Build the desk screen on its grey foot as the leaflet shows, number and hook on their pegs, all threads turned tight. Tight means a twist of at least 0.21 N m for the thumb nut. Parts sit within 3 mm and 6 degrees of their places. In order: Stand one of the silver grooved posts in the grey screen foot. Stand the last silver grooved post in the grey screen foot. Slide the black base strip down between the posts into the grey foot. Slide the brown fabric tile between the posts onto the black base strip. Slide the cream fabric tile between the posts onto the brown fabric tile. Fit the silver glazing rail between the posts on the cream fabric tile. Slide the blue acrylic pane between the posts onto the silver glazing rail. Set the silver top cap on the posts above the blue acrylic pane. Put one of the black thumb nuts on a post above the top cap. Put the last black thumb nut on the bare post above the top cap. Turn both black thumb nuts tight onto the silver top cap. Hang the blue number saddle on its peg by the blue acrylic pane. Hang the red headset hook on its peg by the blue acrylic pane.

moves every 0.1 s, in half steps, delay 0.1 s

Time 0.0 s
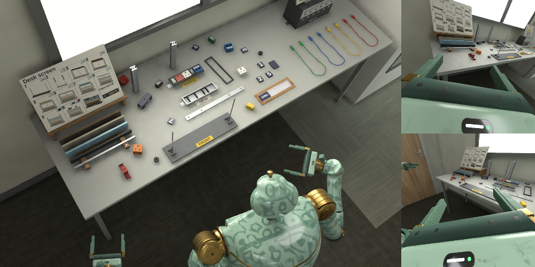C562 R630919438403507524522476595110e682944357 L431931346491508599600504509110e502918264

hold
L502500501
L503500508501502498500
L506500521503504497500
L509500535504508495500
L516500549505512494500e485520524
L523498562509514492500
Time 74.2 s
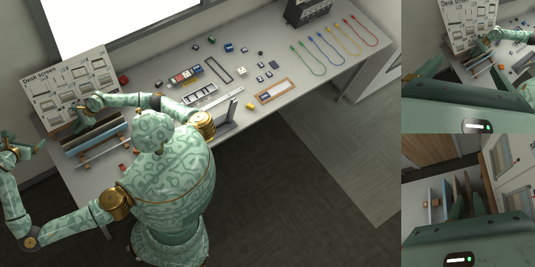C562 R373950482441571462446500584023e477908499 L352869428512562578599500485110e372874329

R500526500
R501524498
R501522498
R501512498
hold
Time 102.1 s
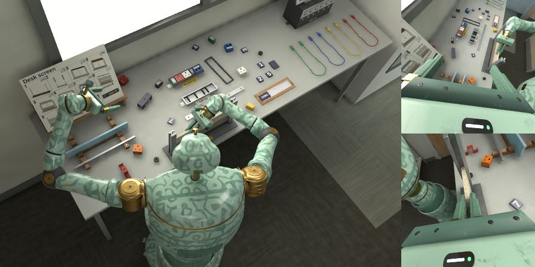C562 R514935476435563457446501584009e606902455 L427869479557561554568500427108e381874389

L501500498500500500460
L500500500500500500460
L498500499500500500460
L498498499500500500486
L501498498
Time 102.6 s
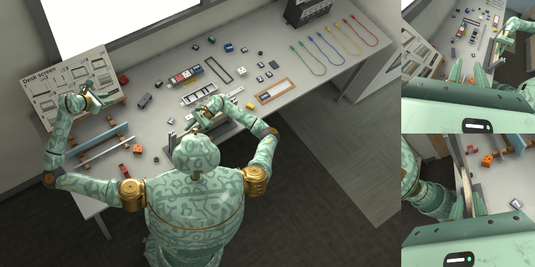C562 R514935476435563457446501584023e606902455 L427869479557562554568500427023e381874389

hold
hold
R500488497 L500514497
R500470497 L500538494500502500500
R508446499500506500500 L498568490500504500500
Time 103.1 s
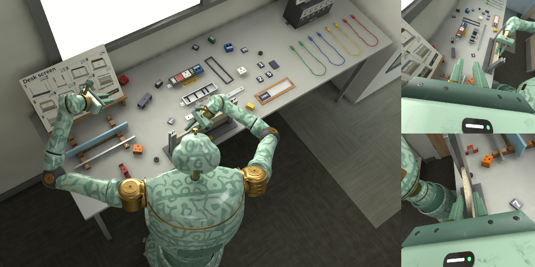C562 R514933476435563457446501584023e606901455 L427871479557562554568500427023e381874387

R520424501500516500500 L498590487499506502500
R531410501500524500500 L499606486499506502500
R538406502500528500500 L499612486499506502500
R541404504500532500500 L498614487499508502500
R541404504500532500500 L496614486499508502500
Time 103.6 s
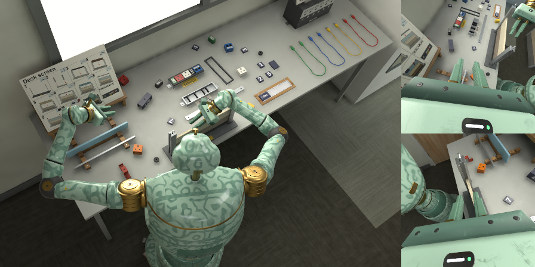C562 R520912476429563470462501592023e619893452 L427897476560562550565500424023e380878378

R544404504500532500500 L496616486499506502500
R546404503500532500500 L496614486499506502500
R550410504500534500500 L498612487499506502500
R556416503500534500500 L498614487499506502500
R567428502500536500500 L498614487499506502500
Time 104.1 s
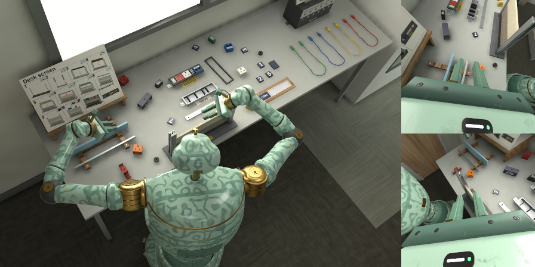C562 R533888477423563494492500600023e631882444 L426927473562563546559500420023e381884376

R578442502500536497500 L498610487499506502500
R587460501500534497500 L498596487500504503500
R592472501500532500500 L498576490500504503500
R582486500500528500500 L498546493
R568496498500522500500 L500520497
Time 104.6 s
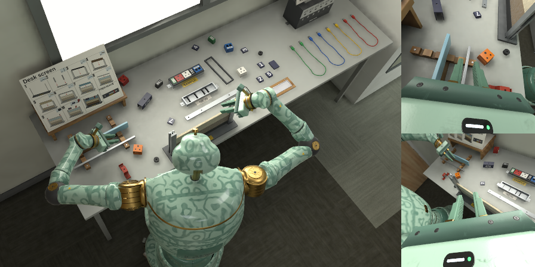C562 R554876477425564518523500597023e646875426 L425952470564564543555500417023e383892378

R543500500500512500500
R518500500
hold
hold
hold
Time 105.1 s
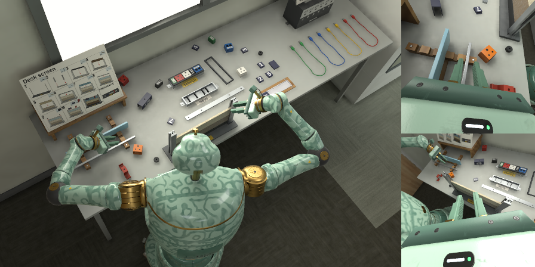C562 R561876477427564523531500595023e649873420 L425953470563565543556500417023e383893378

hold
hold
L501516498
L501534498
L504548498e508520512
L503552500
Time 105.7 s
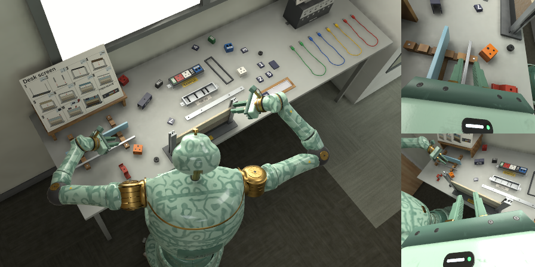C562 R561876477427564523530500595023e649873421 L425958470563565543556500417023e384895380

L500548500
L500542497
L500524497500500500500
hold
hold
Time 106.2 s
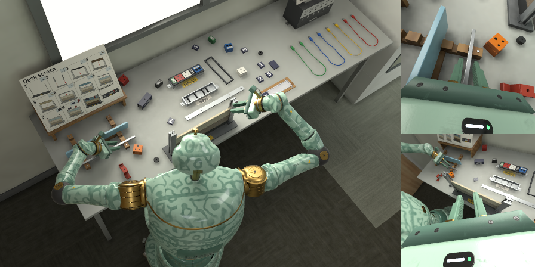C562 R561876477427564523530500595023e649873420 L426968469564564542555500417023e386900381

L500498500
hold
hold
Le497494503
Le494484510
Le493476515
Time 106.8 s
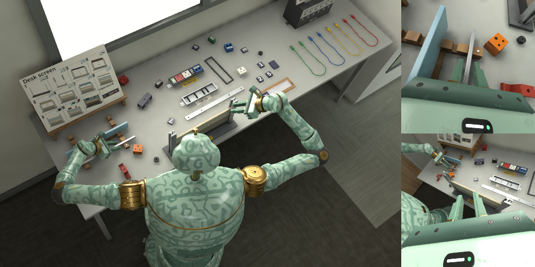C562 R561876477427564523530500595023e649873421 L426968470564565542555500417023e385898382

Le494474516
Le494474516
Le496476517
Le495476514
Le497478516
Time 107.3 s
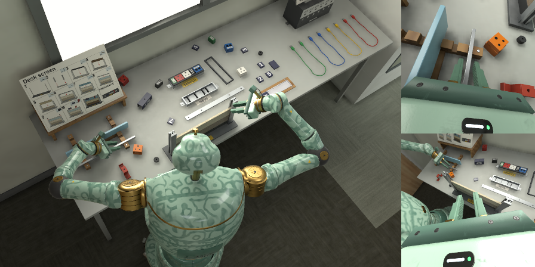C562 R561876477427564523530500595023e649873420 L426968470563565542555500417023e384892386

L501500498e497478516
Le498480517
hold
hold
hold
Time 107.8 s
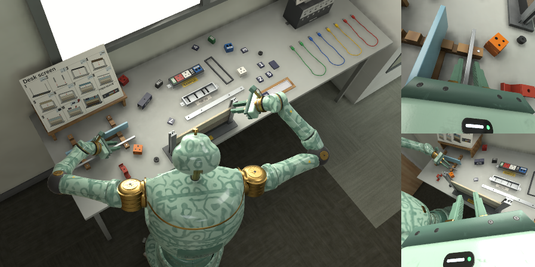C562 R561876477427564523530500595023e649873421 L426968469563565542555500417023e383888389

L500498500500500500477
hold
hold
hold
L503486500
L504464498
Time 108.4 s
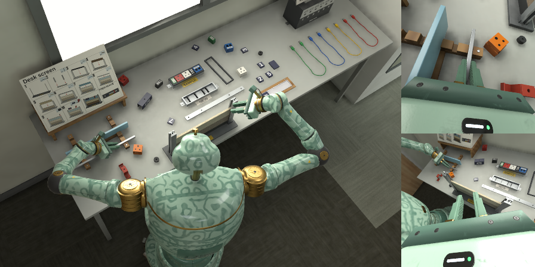C562 R561876477427564523530500595023e649873421 L426967470563565542555500417009e383888389

L520446504
L549436514
L577434524
L590436528
L593438528
